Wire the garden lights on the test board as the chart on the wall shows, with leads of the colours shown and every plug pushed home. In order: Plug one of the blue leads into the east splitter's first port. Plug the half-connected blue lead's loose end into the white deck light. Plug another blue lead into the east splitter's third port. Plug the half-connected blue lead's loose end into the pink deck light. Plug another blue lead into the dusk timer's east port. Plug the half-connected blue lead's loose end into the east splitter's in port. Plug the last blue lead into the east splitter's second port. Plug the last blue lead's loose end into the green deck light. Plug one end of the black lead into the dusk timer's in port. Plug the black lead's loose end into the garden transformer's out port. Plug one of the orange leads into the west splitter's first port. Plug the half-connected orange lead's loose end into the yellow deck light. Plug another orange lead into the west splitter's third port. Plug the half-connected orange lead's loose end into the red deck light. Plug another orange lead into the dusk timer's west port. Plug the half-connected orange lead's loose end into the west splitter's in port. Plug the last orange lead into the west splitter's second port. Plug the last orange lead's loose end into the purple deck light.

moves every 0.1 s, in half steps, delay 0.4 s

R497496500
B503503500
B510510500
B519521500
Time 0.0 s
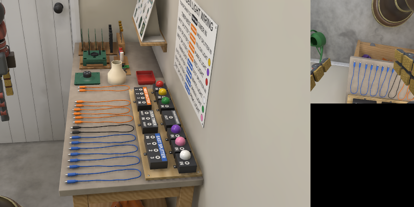C531 R396644463500600500466500594132e331510513

B528531500
R501496511 B535539500
B540545500
B543547500
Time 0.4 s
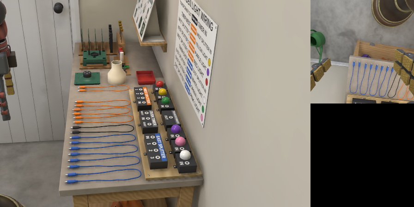C531 R398644466500600501466499594132e334509518

B542547501
B539543501
B533537500
B526528500
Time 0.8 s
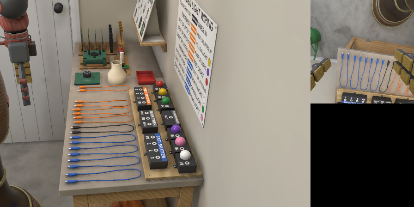C531 R407644489499600500466500594132e342509540

B516518500
hold
hold
hold
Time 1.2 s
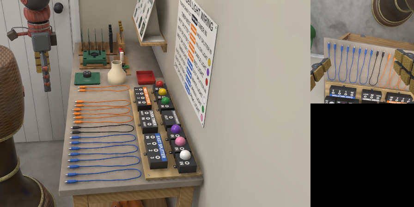C531 R415644508499600500466500594132e350510558

hold
hold
hold
hold
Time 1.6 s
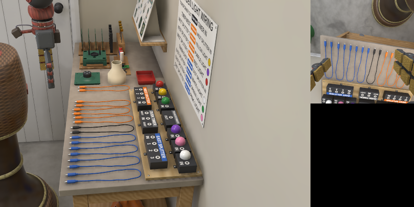C531 R415644510500600500466499594132e351509561

hold
hold
hold
R498498499500506500460
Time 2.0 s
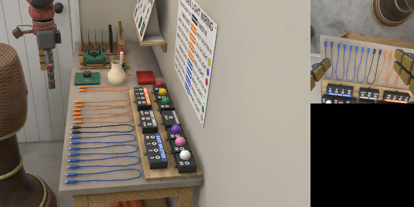C531 R416644510499600500466500594132e351510561

R500500497500514500460
R504502493500526500460
R509506486500540497500
R512510479500556497500
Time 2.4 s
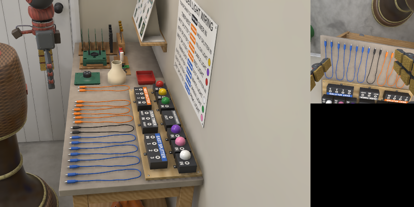C531 R415644510499600500467499594132e351510560

R513512475500568497500
R516514471498576499460
R516514471498582499460
R518514471500584497460
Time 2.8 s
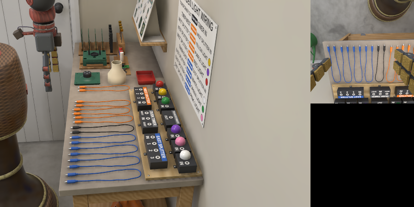C531 R417646507500600501493499600126e353511558

R518516471500584497460
R518516471498584499460
R517516470498584499460
R518514471498584499460
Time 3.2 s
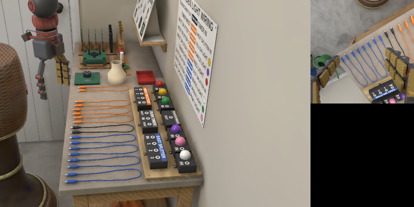C531 R421649501501600500548500588091e358514553

R518514471497584497460
R518514471497584497465
R517516470498586499500
R517518470498586499500
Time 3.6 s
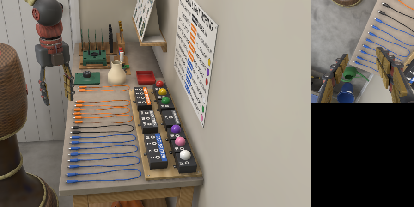C531 R426653495501600499589500546055e363518548

R520520470497584500500
R521526468497584500500
R521538468497586500500
R521554465498586499500
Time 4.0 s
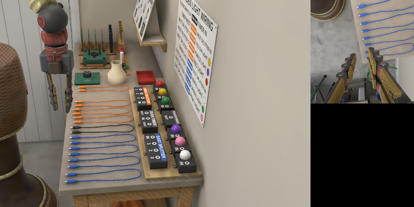C531 R430657488500600497599500487019e368522544

R522564464498584499500
R522570464498580499500
R522568467497572500500
R517558473498560499500
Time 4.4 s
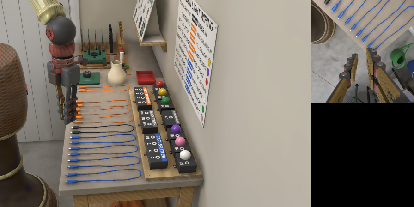C531 R435666481497600497575501434020e375530537

R514544480498548499500
R507528488498534499500
R502516494498520499500
R500504497498508499500
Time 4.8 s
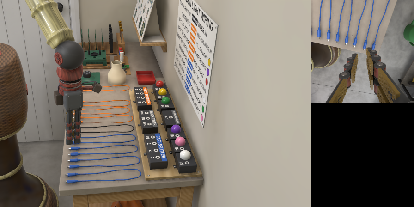C531 R440680474495600499533501406020e383542529

hold
hold
hold
hold
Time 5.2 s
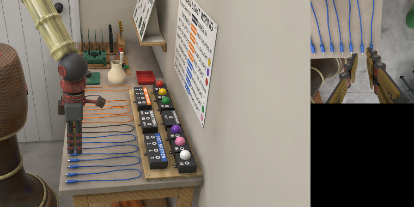C531 R441685472495600499516500401020e385546526

hold
R496494502
R495492503
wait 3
R497510500
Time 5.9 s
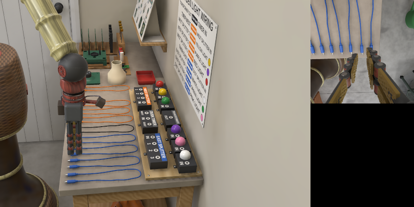C531 R441684472495600499517500401020e385546526

R497524500
R496548502
R497562500
R494574501
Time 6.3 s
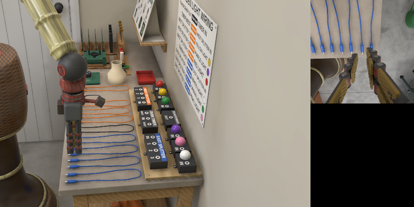C531 R441684472495600499517500401020e385546526

R494572501
R496558502
R496542502
R497528500
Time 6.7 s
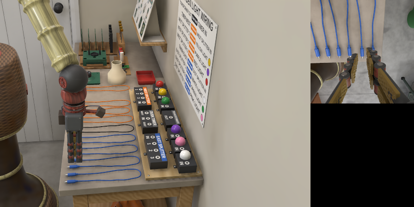C531 R440697472494600500517500401020e388554523

R496520502
R499510502
R500500500
hold
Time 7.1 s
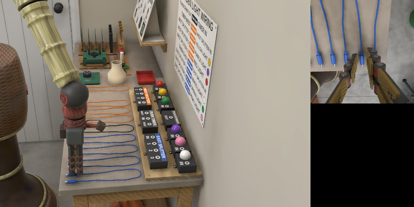C531 R440708472494600499517500401020e391561521

hold
hold
hold
R497498500
R497502500
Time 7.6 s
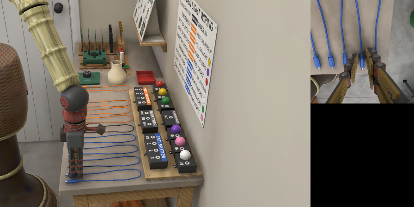C531 R440709472495600499517500401020e391562520

R497506500
R497506503
R497506503
R497504503
R497496503
hold
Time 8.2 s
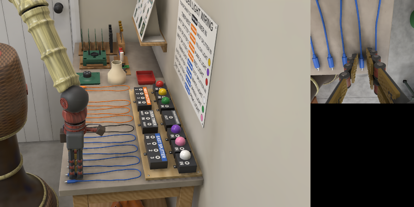C531 R440710472495600499517500401020e392563520

R497496500
R497496500
hold
hold
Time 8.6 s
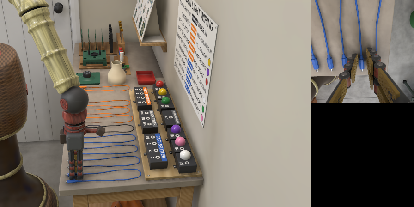C531 R440711472495600499517500401020e392563520

R497496503500500500488
hold
R497496500
hold
hold
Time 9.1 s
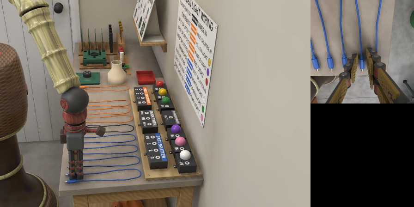C531 R440711472495600499517500401020e392563520

hold
hold
hold
R499494502
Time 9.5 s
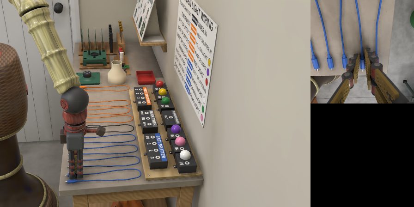C531 R440711472495600499517500401011e392563520

R500484503503498497500
R503468503506500492500
R509444502511500486500
R519426505517502480500
R540420517524502471500
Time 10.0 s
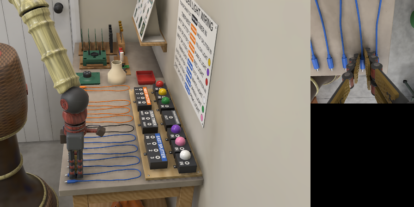C531 R440711472495600499517500401011e391562520

R561424532528504463500
R579432542527506458500
R592438549522508451500
R595450555516508449500
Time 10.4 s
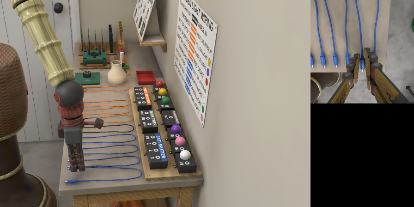C531 R443700473505600507517506402011e386555520

R596458556509508445500
R595470560502508444500
R595482560497510443500
R594492562496508445500
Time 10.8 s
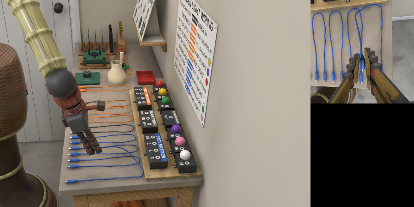C531 R460687481534591522516517403011e382551521

R591500562493506445500
R588504560492506447500
R582510554492504450500
R571522540494504457500
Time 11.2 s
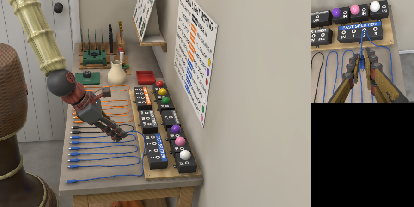C531 R480683493566573520516512402011e383555528

R557532526500502466500
R540530515501502477500
R523518506501500486500
R508506506
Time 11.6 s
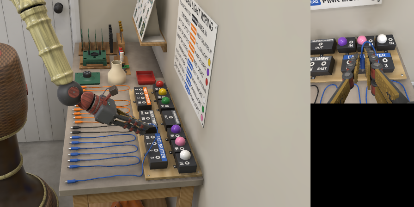C531 R498684504587547515516502401011e388570533

R499500504
hold
hold
hold
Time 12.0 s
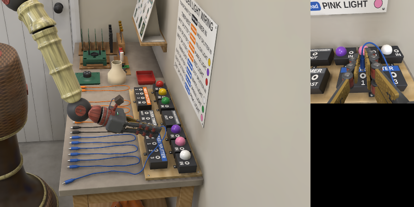C531 R506690506593535515516500401011e392581532

hold
hold
R496498502
R497510500498500499500
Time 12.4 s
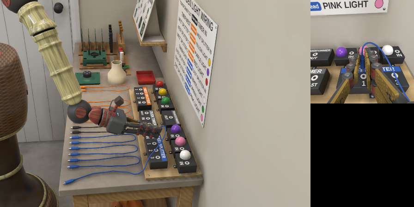C531 R506690506593534515516500401011e392581532

R496522499
R494526501497502500500
R494518501
R490506502
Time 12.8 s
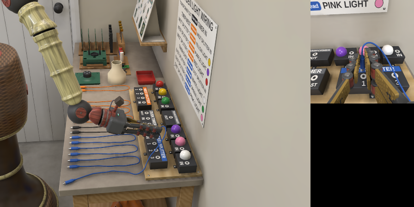C531 R506691506593534515516500401011e392582532

R483502502
R482504500
R482508500
R485514503501500506500
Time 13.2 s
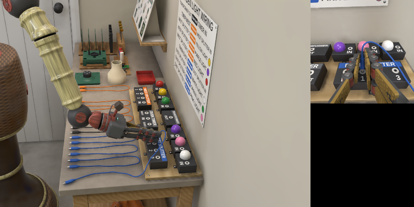C531 R505695506593534514515498401011e392585532

R486520504
R488522505499500507500
R488522505
R488520505
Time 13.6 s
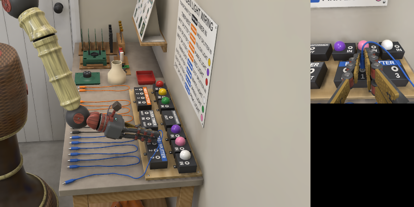C531 R504695506593533513515498401011e392585531

R491514505
R489516504
R489514504
R493506502500500503500
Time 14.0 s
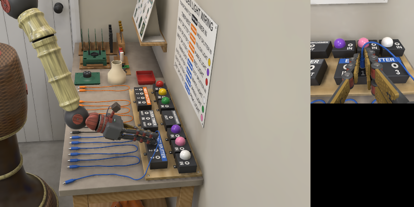C531 R503697506593534513515498401011e392586531

R499500502502500501500
R499498502
hold
hold
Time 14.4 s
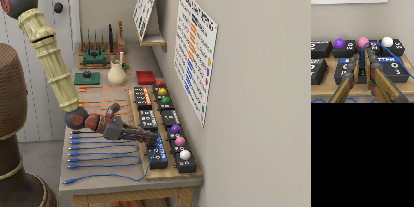C531 R503697506593534513515498401011e392586531

hold
R497496500
hold
hold
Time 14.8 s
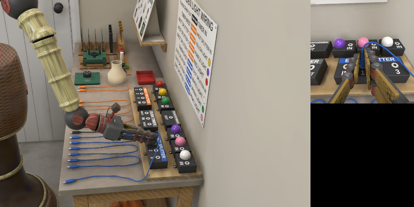C531 R503697506593534514515498401011e392586531

hold
R497496503500500500510
R497496503500500500508
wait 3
R497494500
hold
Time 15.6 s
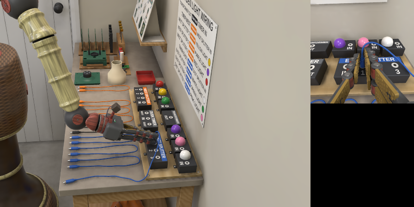C531 R503697506593535514515499401011e392585531

R487492497
R471488497
R448476494500498503500
R428462490501498508500
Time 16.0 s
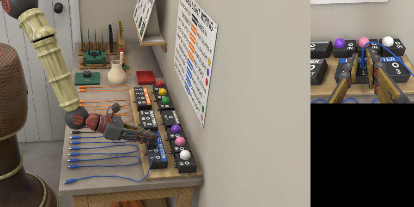C531 R503697506593535514515499401019e392585531

R421448486501494521500
R420438484501490537500
R423442471502486548500
R419460454505484553500
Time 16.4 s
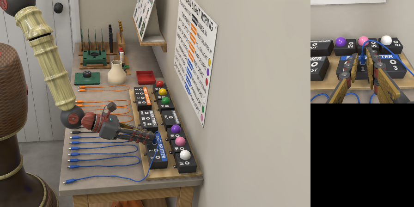C531 R496694505592536514516499401019e387579530

R420480437504484555500
R420490427503482557500
R420504427498480556500
R420512427493480556500
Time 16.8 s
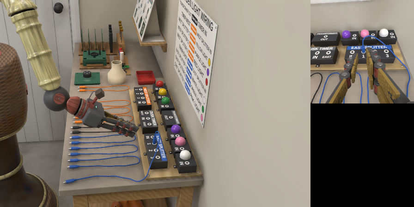C531 R480684501579557520521505402019e379558528

R421524432487480554500
R424530432482480553500
R427540438475482549500
R433548443464484543500
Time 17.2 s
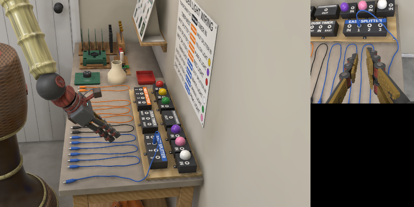C531 R464684486550581529530515406019e380552520

R442548455462486536500
R451542465463488529500
R465530474471492520500
R479520485479496513500
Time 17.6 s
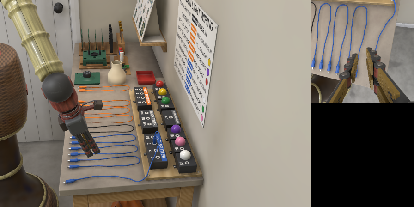C531 R450691473516596522536515408019e384556517

R489508491488498508500
hold
hold
hold
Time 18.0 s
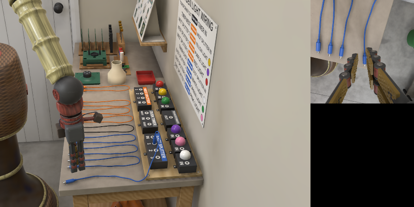C531 R441699467498600501541502409019e388558519

R497510500500502500500
R497526500500504500500
R497540500500504500500
R497540500498504499500
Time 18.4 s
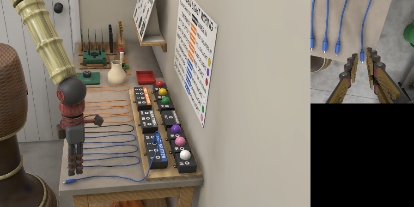C531 R441700466495600498542500409019e388558520

R497534500
R496524502
R499510502
hold
